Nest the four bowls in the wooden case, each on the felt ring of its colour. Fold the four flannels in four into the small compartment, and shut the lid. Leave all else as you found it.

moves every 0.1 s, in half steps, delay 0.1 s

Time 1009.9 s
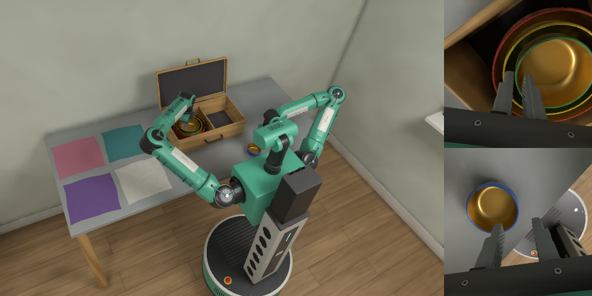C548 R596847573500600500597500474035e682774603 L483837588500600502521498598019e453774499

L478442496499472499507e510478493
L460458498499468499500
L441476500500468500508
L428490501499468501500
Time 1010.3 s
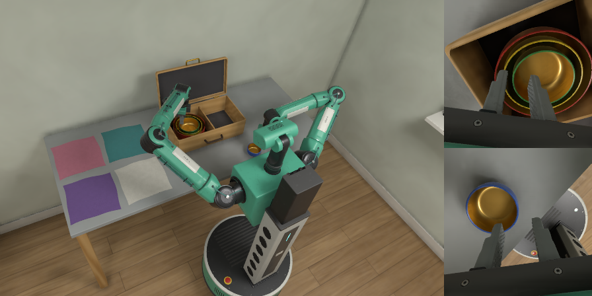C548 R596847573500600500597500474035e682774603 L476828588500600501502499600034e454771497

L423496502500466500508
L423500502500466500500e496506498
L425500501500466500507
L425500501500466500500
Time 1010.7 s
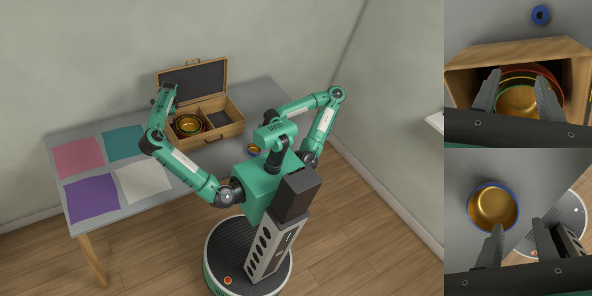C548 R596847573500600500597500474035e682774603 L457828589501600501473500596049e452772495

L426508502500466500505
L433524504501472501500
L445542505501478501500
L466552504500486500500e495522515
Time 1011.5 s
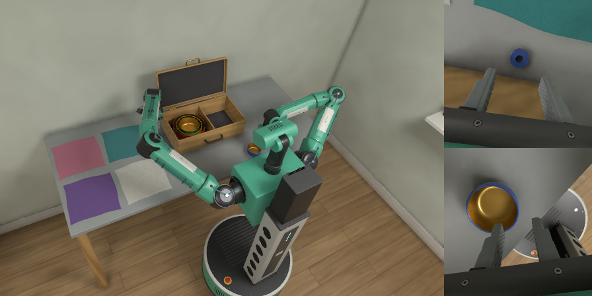C548 R596847573500600500597500474035e682774603 L440845591501600501450500586054e448781498

L500524500
L500518500
L501510499
L501502499
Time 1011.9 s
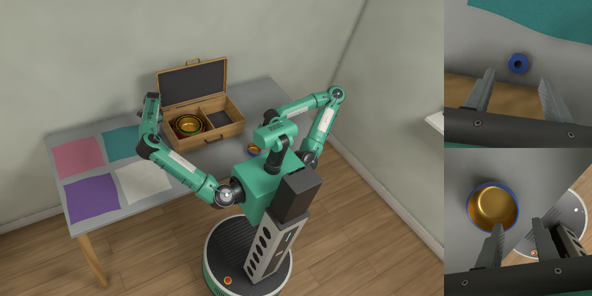C548 R596847573500600500597500474035e682774603 L440849591501600501450500587054e448783498

hold
L501498499
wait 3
L503502500
L503508500
L504516502
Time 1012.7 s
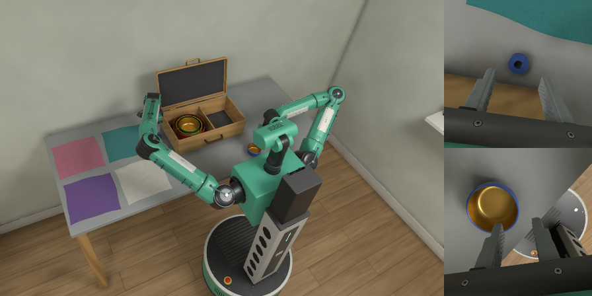C548 R596847573500600500597500474035e682774603 L440850592500600501450500587054e448784499

L506524503
L508532506
L508540506e495530515
L507542505e494532514
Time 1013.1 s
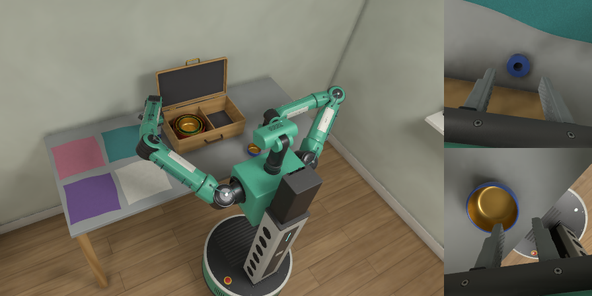C548 R596847573500600500597500474035e682774603 L441857593500600501450500587054e447788501

L504542502500500500497
L503536500
L503528500
L501518499
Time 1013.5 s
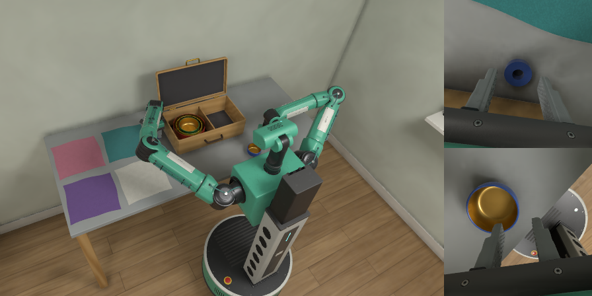C548 R596847573500600500597500474035e682774603 L442866594501600501450500587051e446792502

L501510499
L500504497
hold
hold
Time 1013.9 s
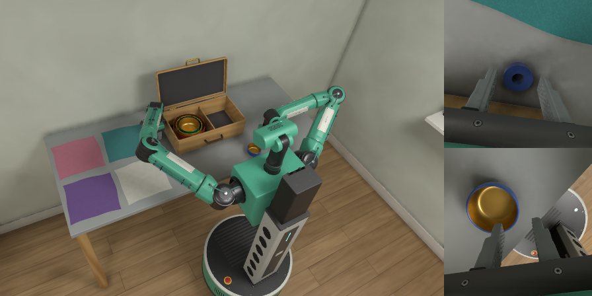C548 R596847573500600500597500474035e682774603 L442868593501600501450500587051e446793502

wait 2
L501500499
L501502499
L501504499
L500506500
L501506499
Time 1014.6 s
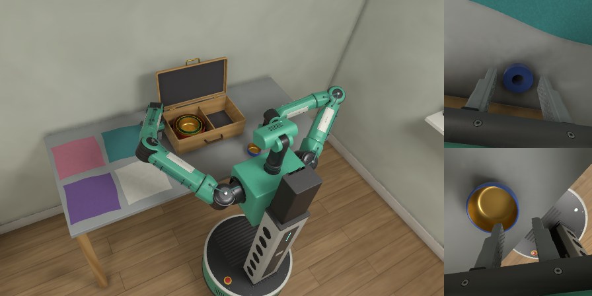C548 R596847573500600500597500474035e682774603 L442869594501600501450500587051e445793502

L501506499
L501506499
L501506499
L501506499
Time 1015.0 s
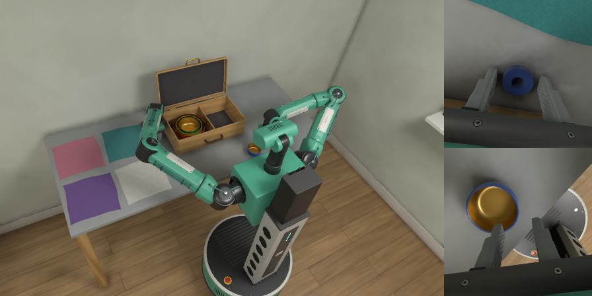C548 R596847573500600500597500474035e682774603 L442870594501600501450500587051e445794503

L500506497
L501498499
hold
hold
hold
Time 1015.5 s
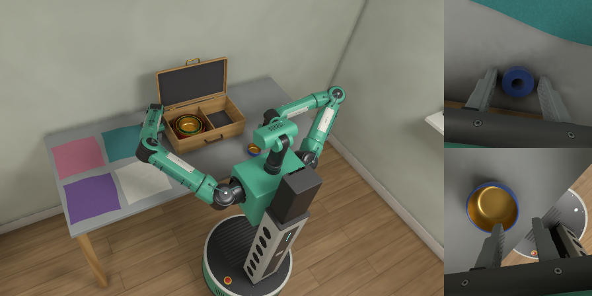C548 R596847573500600500597500474035e682774603 L442871594501600501450500587051e445795503

hold
hold
L500498497500500500497
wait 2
L500498500501500501497
hold
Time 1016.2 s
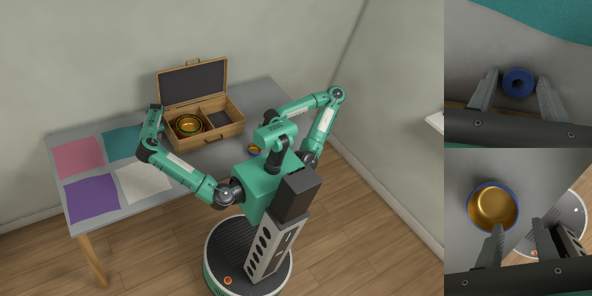C548 R596847573500600500597500474035e682774603 L442871594500600501450499587045e445795503

L501498499500500500497
hold
L500498497500500500497
hold
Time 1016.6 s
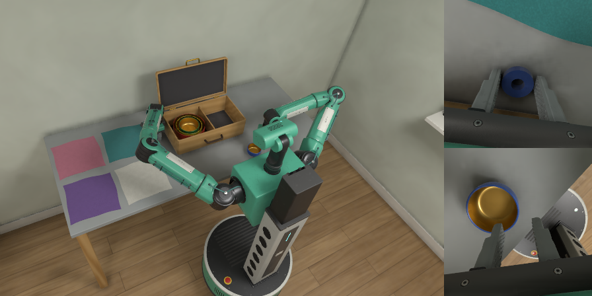C548 R596847573500600500597500474035e682774603 L442871594500600501450500587039e445795503

L501498499500500500497
hold
L501498499500500500497
hold
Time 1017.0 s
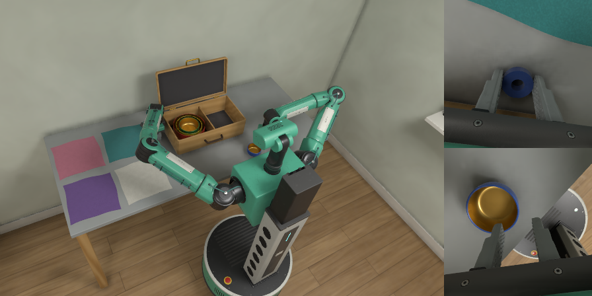C548 R596847573500600500597500474035e682774603 L442871594500600501450500587037e445795503

hold
L501498499500500500497
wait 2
L500498497501500501497
hold
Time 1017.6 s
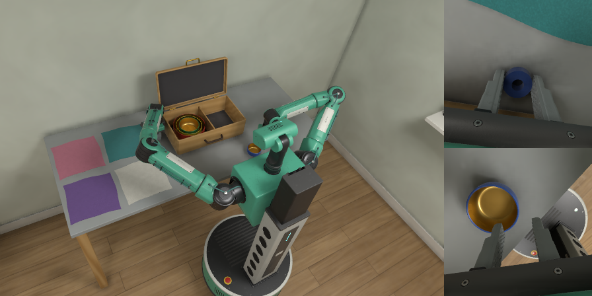C548 R596847573500600500597500474035e682774603 L442871594500600501450500587033e445795503

L501498499500500500500
L501498499
L501498499500500500497
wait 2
L500492497
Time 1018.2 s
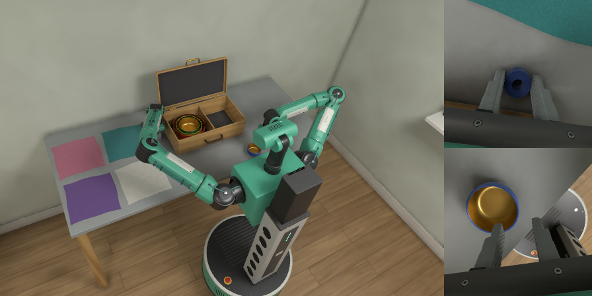C548 R596847573500600500597500474035e682774603 L442871594500600501450499587032e445794502

L500486497
L501476499
L501466499
L500454497
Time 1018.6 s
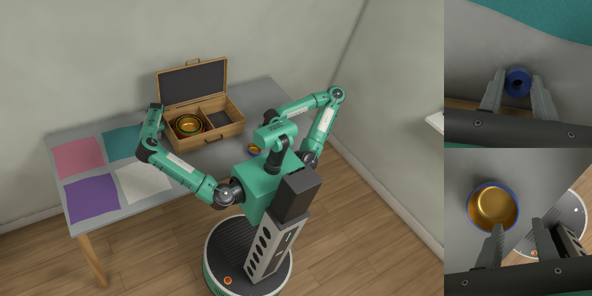C548 R596847573500600500597500474035e682774603 L442867594500600501450499587031e445793502

L500444497
L500432497e510472499
L502424496e511468500
L502414496e513468499
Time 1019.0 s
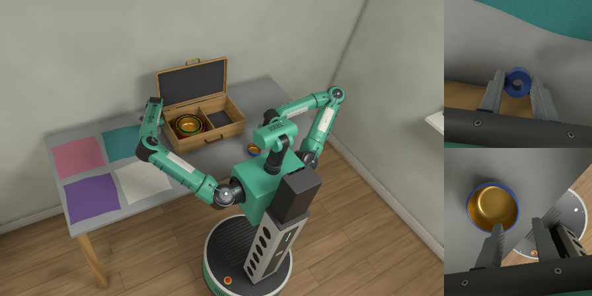C548 R596847573500600500597500474035e682774603 L442857593500600501450499587032e446789501

L502412496e513470502
L506410497500502500500e515468505
L518414499e518468508
L542432505500506500500e519472512
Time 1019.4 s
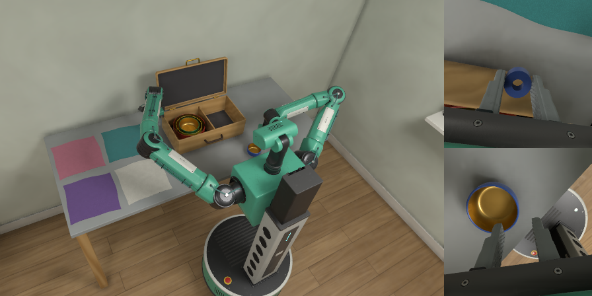C548 R596847573500600500597500474035e682774603 L443835593500600501451499587032e450779500

L565452511500512500500e522476518
L580474513499514501500e520482522
L587490515499514501500e520488525
L588498517500514500500e520490528
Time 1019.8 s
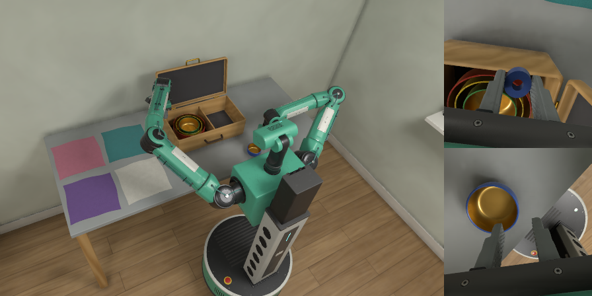C548 R596847573500600500597500474035e682774603 L457827596499600500458499591032e454775503

L588500517500514500500e521492529
L590502515500514500500e524492532
L587506515500514500500e524496532
L573522512500512500500e517504530
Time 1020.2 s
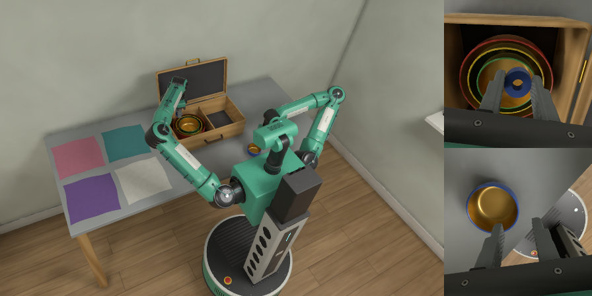C548 R596847573500600500597500474035e682774603 L477827600499600500468499595032e459772509

L556542508499510499500e512512527
L532552506
L513552502501502499500
L504544499
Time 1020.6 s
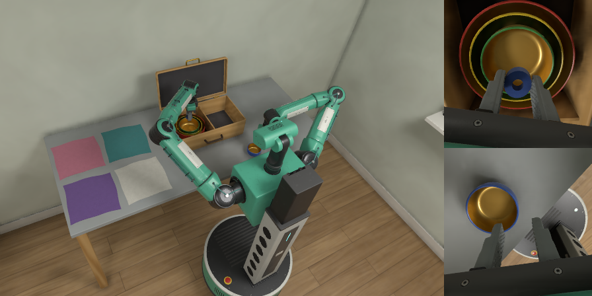C548 R596847573500600500597500474035e682774603 L487837602499600500474500597032e460776513

L500534497
L500522497
L500514497
L500506497
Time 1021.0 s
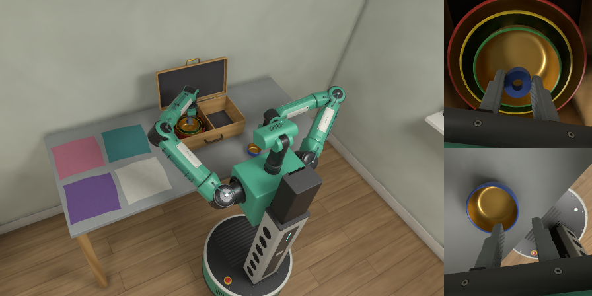C548 R596847573500600500597500474035e682774603 L487844602500600500474500597032e459778514

hold
hold
L499502499
L499508499
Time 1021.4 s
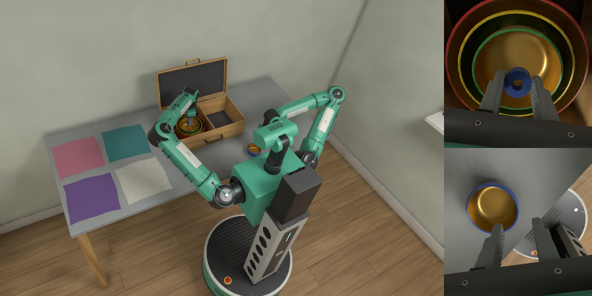C548 R596847573500600500597500474035e682774603 L487845602500600500474500597032e459778514

L499516499
L499524499e501508507
L499534499e500510508
L499538496
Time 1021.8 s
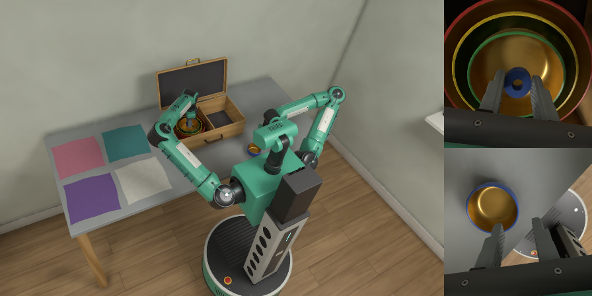C548 R596847573500600500597500474035e682774603 L487850602500600500474500597032e458780515

L499536496
L499530499
L500520500
L501510499
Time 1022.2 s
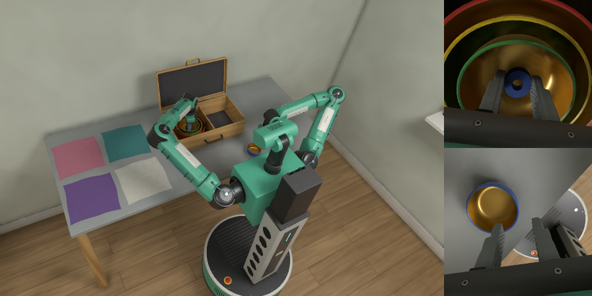C548 R596847573500600500597500474035e682774603 L486857602500600500474500597032e457783516

hold
L500500497
hold
hold
hold
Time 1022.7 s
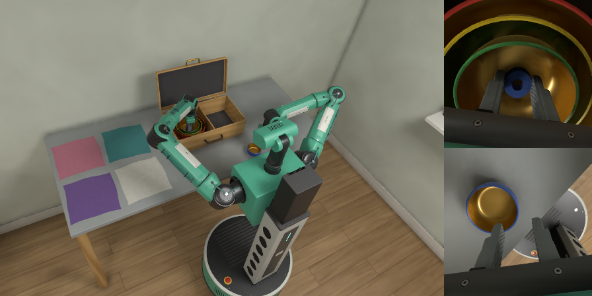C548 R596847573500600500597500474035e682774603 L487858602500600500474500597032e457784516

hold
L500500497
L500502497
L500504497
L500504497
L501504499
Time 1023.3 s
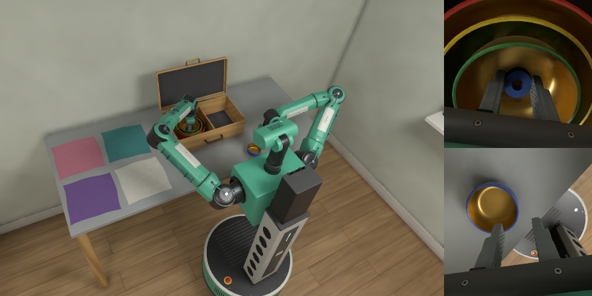C548 R596847573500600500597500474035e682774603 L487859602500600500474500597032e457784516

L500504500
L500498497
L500498497
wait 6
L499498499500500500506
hold
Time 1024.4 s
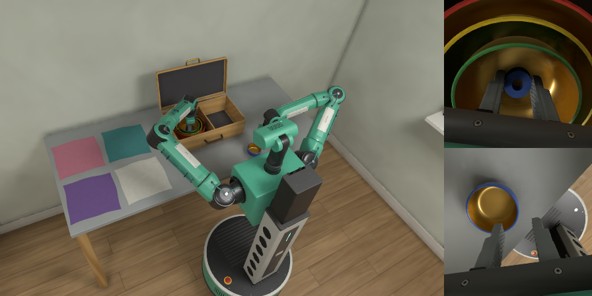C548 R596847573500600500597500474035e682774603 L487859602500600500474500597032e457784516

hold
hold
hold
hold
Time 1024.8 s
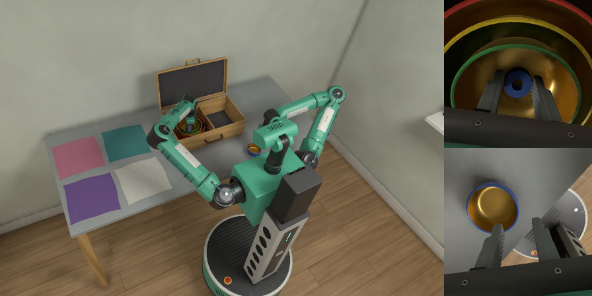C548 R596847573500600500597500474035e682774603 L486859602500600500474500597038e457784516

L501498499500500500505
hold
L500498497500500500506
hold
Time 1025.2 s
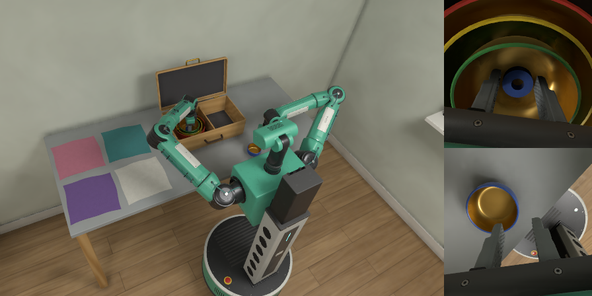C548 R596847573500600500597500474035e682774603 L487859602500600500474500597049e457784516

L500496497
hold
hold
L500496497
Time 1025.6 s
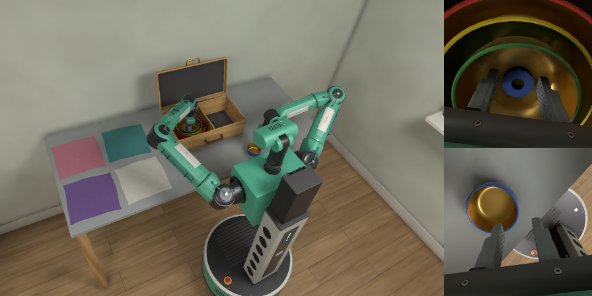C548 R596847573500600500597500474035e682774603 L487859602500600500474500597049e457784516

hold
hold
hold
L501492499
L501486499
